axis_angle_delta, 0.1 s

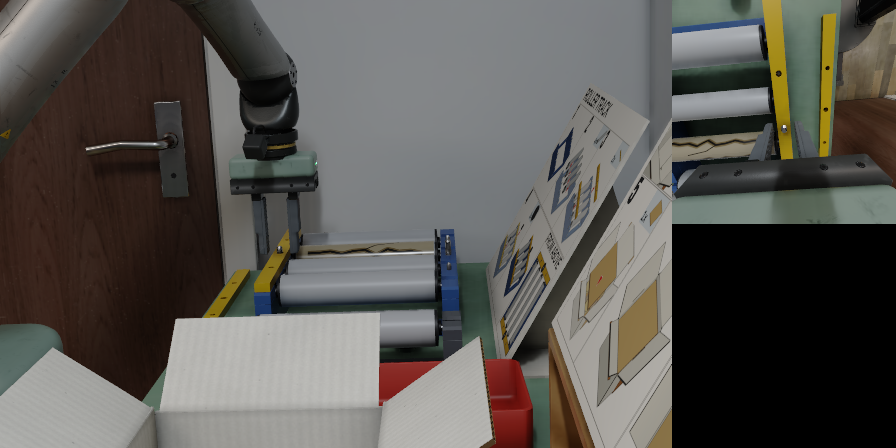R 380 359 83, 0 0 -100, -100 2 0, 29. Camera 575 -984 400, -9 97 -21, 100 7 -6

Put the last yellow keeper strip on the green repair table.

position: 0.0 0.0 -0.9; rotation: 0.86 -0.52 0.00 0.2
